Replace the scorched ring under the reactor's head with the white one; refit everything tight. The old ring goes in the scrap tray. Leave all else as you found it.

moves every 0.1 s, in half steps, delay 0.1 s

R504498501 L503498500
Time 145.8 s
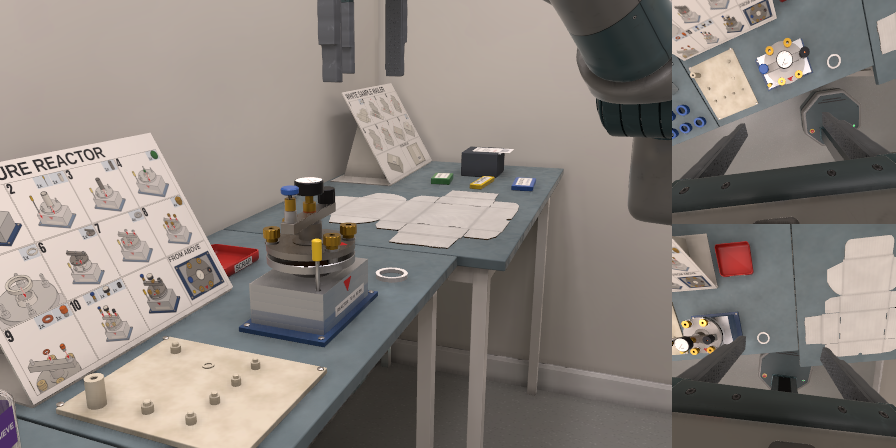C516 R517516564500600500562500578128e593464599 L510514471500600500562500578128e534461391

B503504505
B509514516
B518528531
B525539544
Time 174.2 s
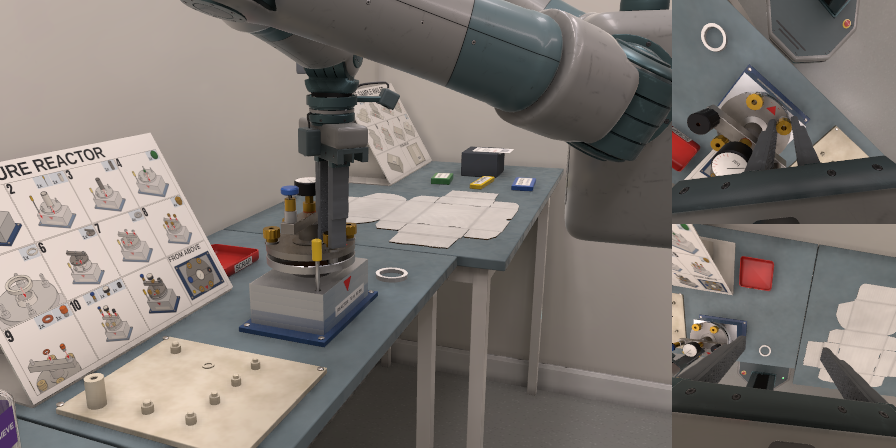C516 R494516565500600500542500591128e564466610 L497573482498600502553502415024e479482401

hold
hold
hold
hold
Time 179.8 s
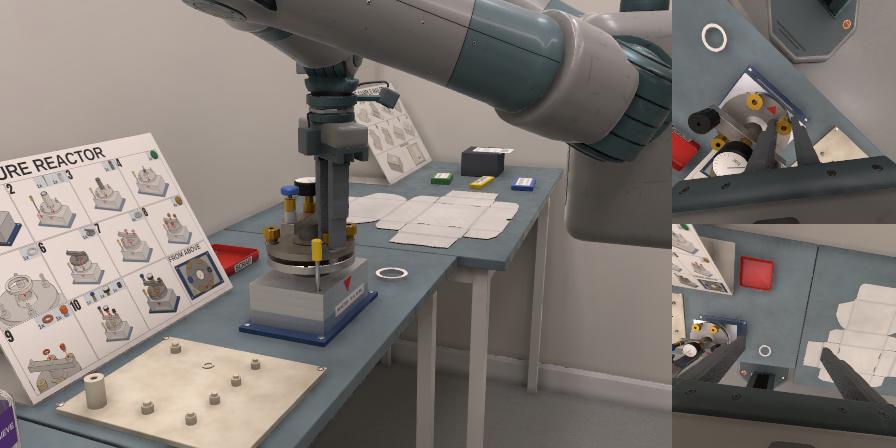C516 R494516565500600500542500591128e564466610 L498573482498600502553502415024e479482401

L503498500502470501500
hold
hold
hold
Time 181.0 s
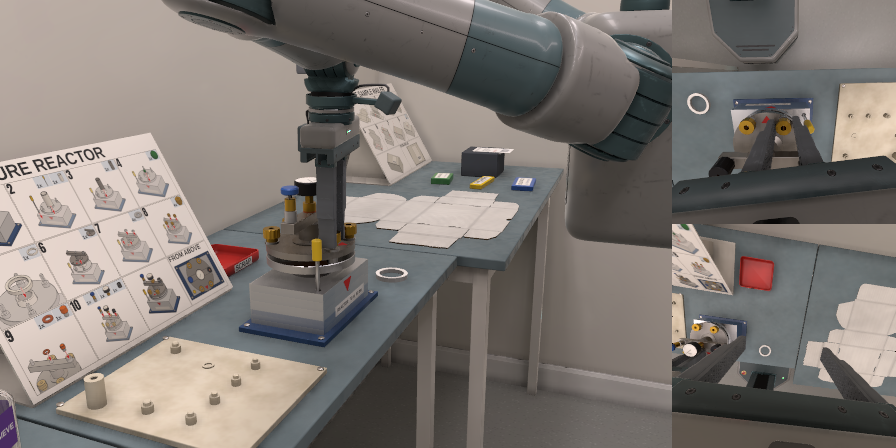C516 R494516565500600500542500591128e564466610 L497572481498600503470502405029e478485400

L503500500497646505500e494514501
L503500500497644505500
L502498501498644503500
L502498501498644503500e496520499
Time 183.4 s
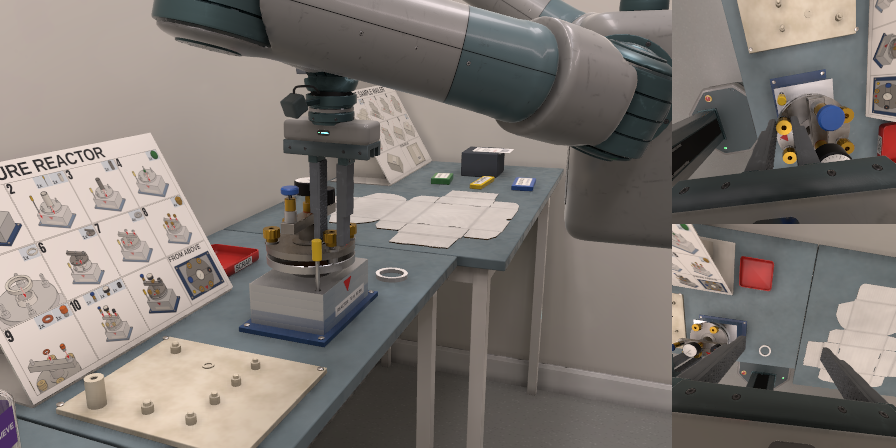C516 R494516565500600500542500591128e564466610 L498572482499600502406498534024e477490400

L503490500504356498500e506480499
L503490500502356497500e506478502
L503490500502354497500e504482501
L503490500502354497500e505480503
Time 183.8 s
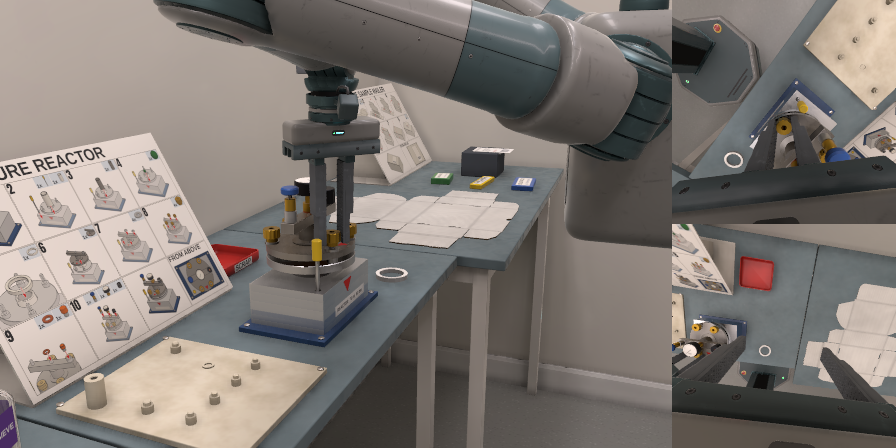C516 R494516565500600500542500591128e564466610 L497572482498600503408500461024e477487400

L503490500502356497500e505480503
L503490500503356495500e507480500
L503490500505356496500e507482497
L503490500505354496500e507482497
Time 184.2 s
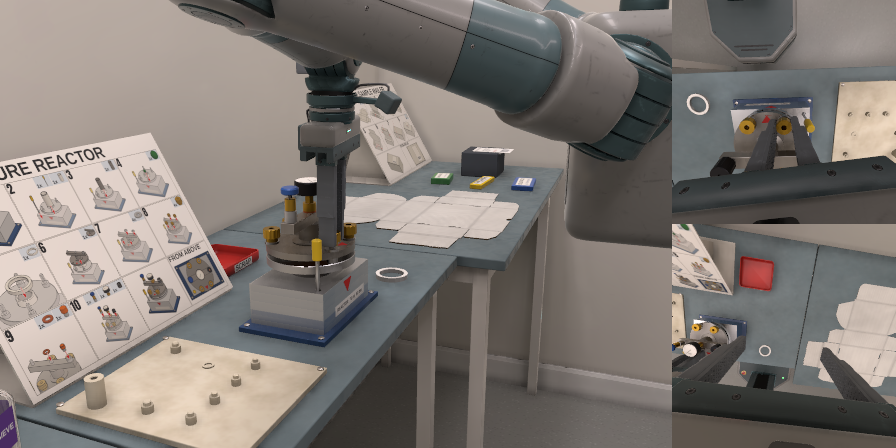C516 R494516565500600500542500591128e564466610 L497572482498600502479502402024e478484401

L503490500505354496500e507482497
L504490501505362496500e507482500
L504490501504404498500
L503492500503448500500
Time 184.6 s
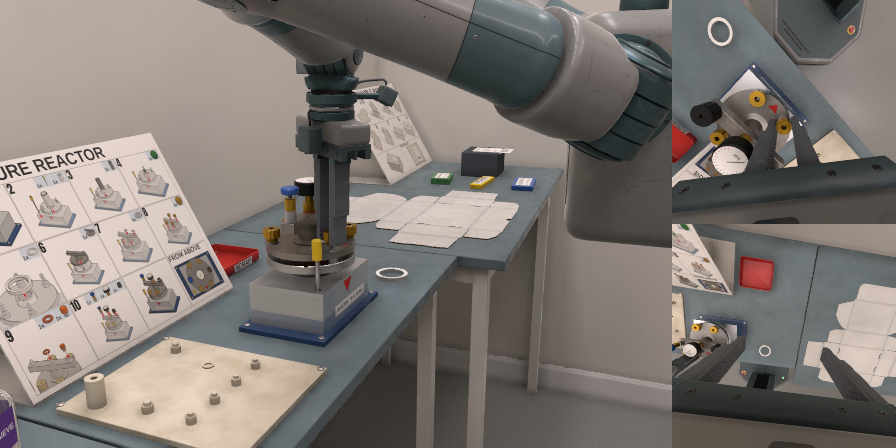C516 R494516565500600500542500591128e564466610 L497571482498600502558503419024e479480401

hold
hold
L503500500
hold
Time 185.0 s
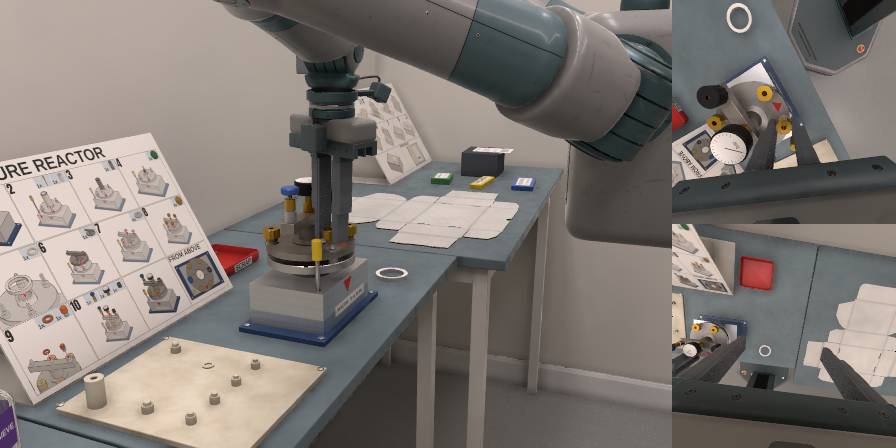C516 R494516565500600500542500591128e564466610 L497571482498600503569503428024e480479401

hold
L501472498500502500500
L497448490500510500500
L484438454500534500500
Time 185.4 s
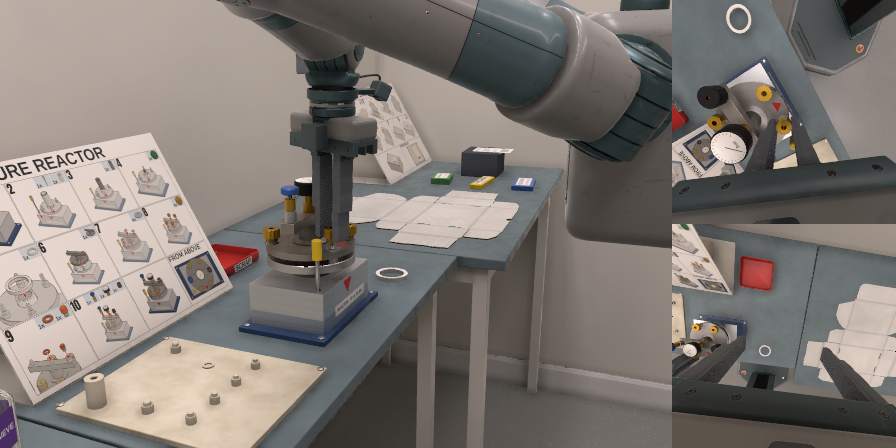C516 R494516565500600500542500591128e564466610 L497569481498600503569503427024e480479401

L471448413497562500500
L457470378497580500500e548546357
L446494366496590502500e553564358
L430522374496592502500e550576376
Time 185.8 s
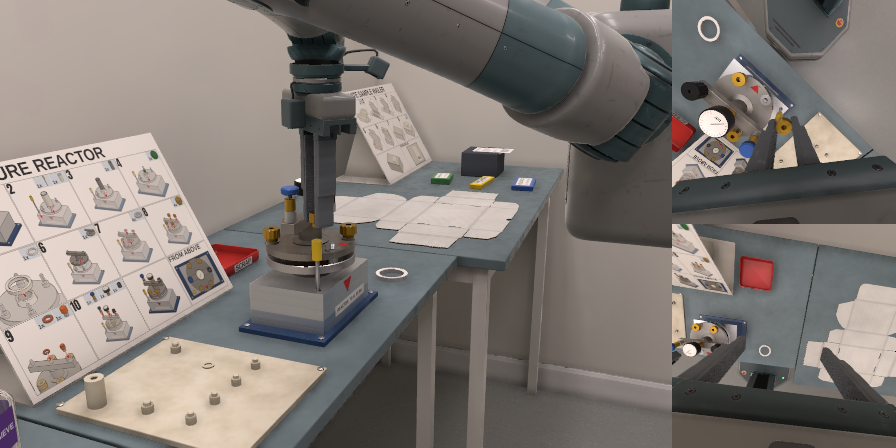C516 R494516565500600500542500591128e564466610 L492562467499600503539503408024e486481384

L416544391496592502500e541580401
L403562406496592502500e531574429
L397568414496592502500
L395572417496592502500
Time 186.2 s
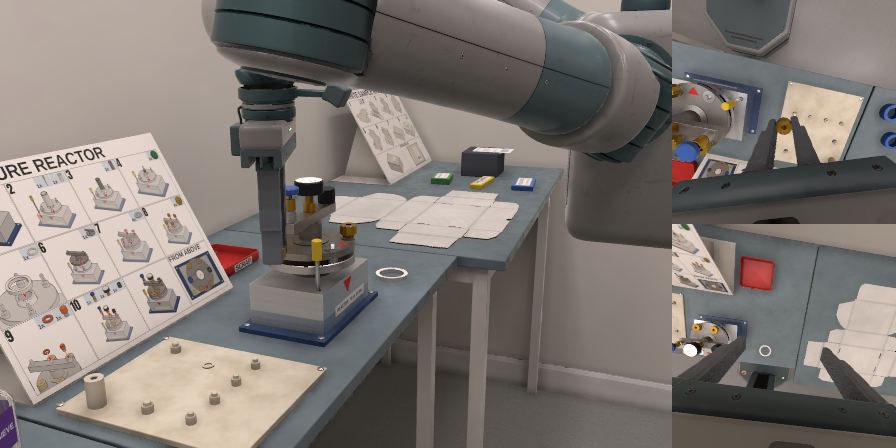C516 R494516565500600500542500591128e564466610 L477569448500600502486502401024e494494365

L397574417496592502500
L398578419498592503500
L403582423498592503500e505532489
L426588442498584503500
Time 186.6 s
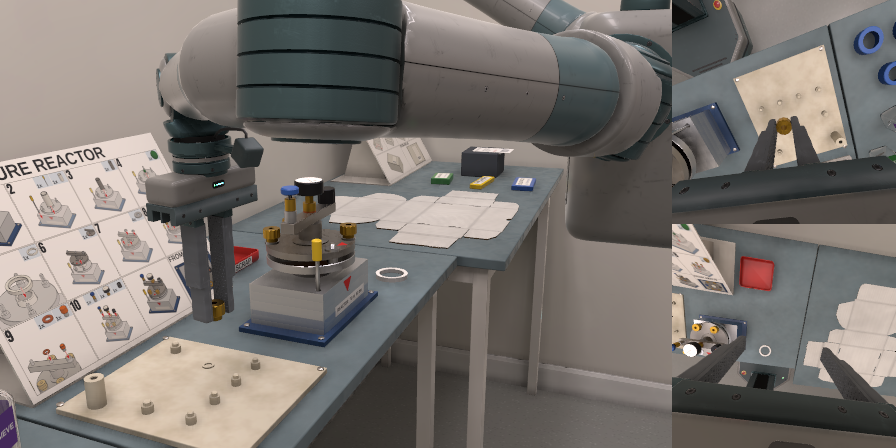C516 R494516565500600500542500591128e564466610 L460582434501600501437502423024e498504358

L454592465498574503500
L480580486499550502500
L493564495499526502500
L500542500
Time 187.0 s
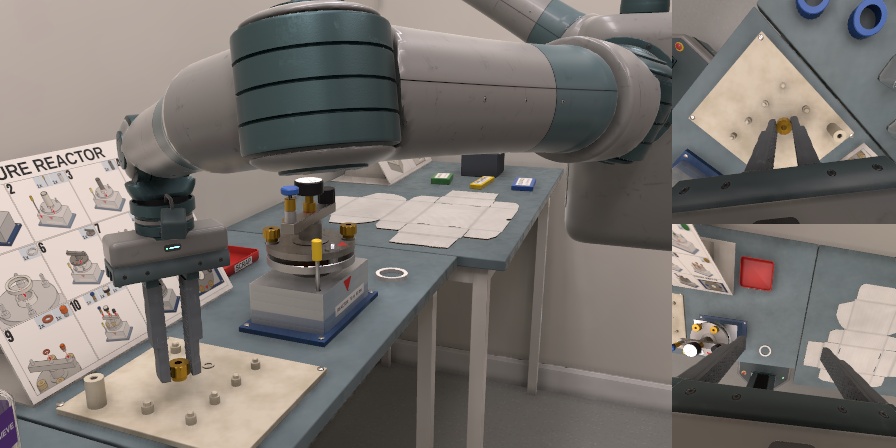C516 R494516565500600500542500591128e564466610 L452596428501600500413501451024e497509358

L502528501
L502514501
hold
hold
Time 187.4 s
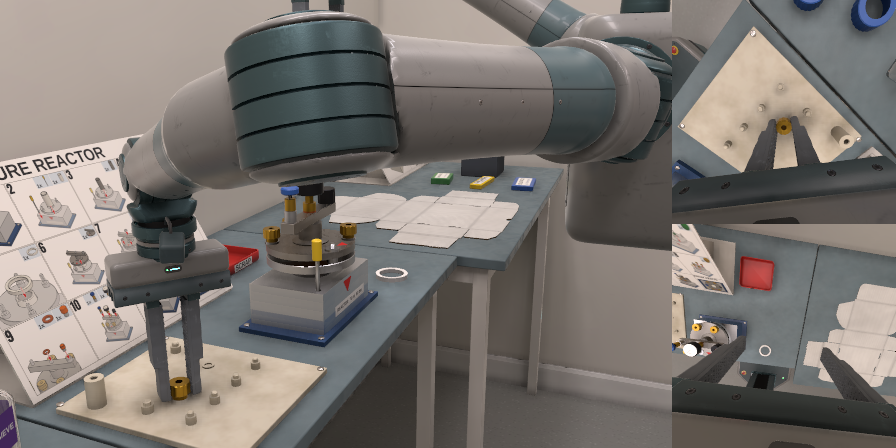C516 R494516565500600500542500591128e564466610 L452602428500600500411500455024e496511359

hold
L502502501500500500511
hold
hold
hold
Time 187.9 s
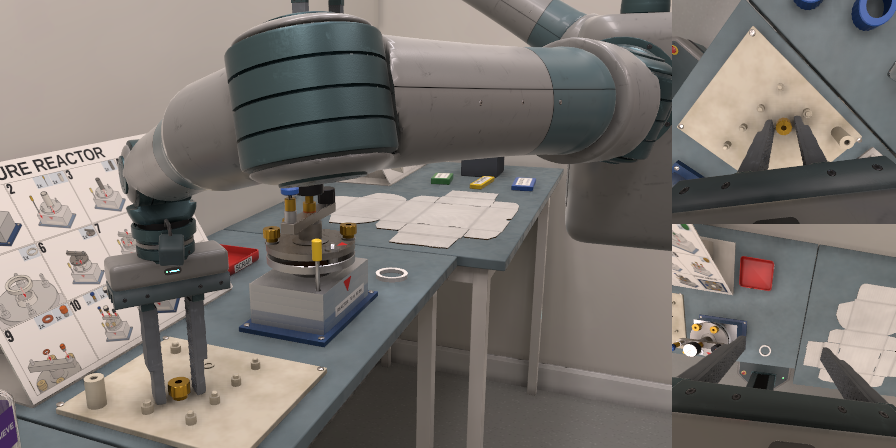C516 R494516565500600500542500591128e564467610 L452602428500600500411500455035e496511359

L504492501
L504468501
L504440505500506500495
L506410522500544500500e495466511
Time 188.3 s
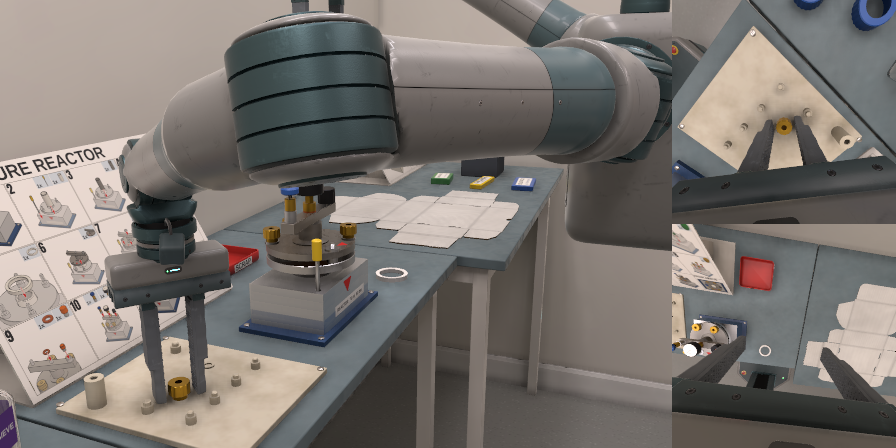C516 R494516565500600500542500591128e564466610 L452601428500600500411500455035e496511359

L513396544498588499500
L520396576498622499500
L528406599498636499500
L532416614498642499500e450450577
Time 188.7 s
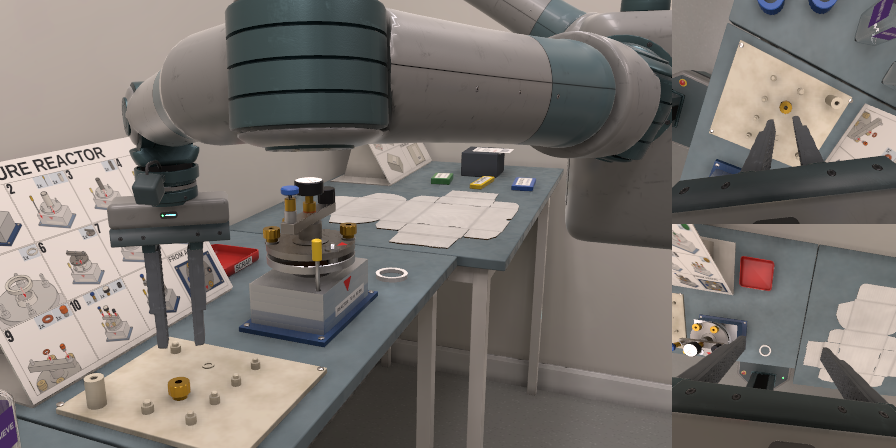C516 R494516565500600500542500591128e564466610 L453585434500600500400500494030e495505361

L533418619500642497500e448446590
L533420619500642497500e451448593
L533422619500642497500e452454601
L535432623500642497500e454460605
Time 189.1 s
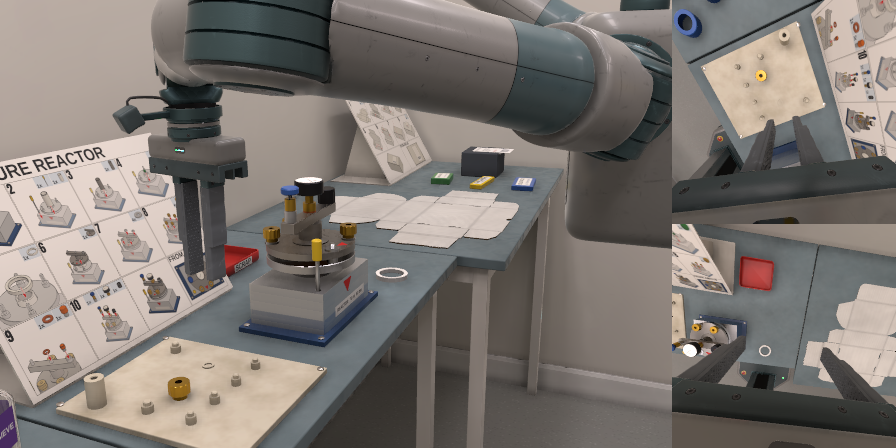C516 R494516565500600500542500591128e564466610 L457573451501600499422501562030e487496375

L536446629501642496500e455468611
L539468634501642496500e455480621
L541484638501642496500e458488627
L542496641502642497500e461500634
